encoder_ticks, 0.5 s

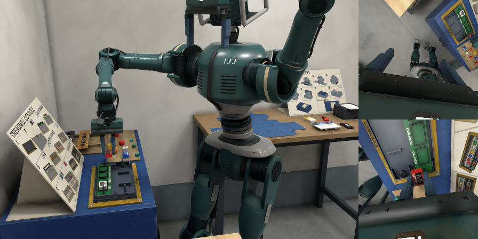R joints 99 52 -113 108 -91 72 0, 444 -239 979, 3 0 -100, 82 -58 3, 23. L joints 156 30 -121 84 -37 105 -134, 379 172 1385, 0 0 -100, 0 -100 0, 110. Torso joints 474. Base. Camera 1128 798 1472, -68 -67 -30, -70 72 -2
3175,2636,763,3272,1014,2872,2051,23,3827,2386,671,3005,1629,3245,519,110,474,0,0,2048

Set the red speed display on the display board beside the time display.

3123,2398,803,3022,1043,2855,2044,19,3827,2385,671,3006,1629,3245,520,110,474,0,0,2048
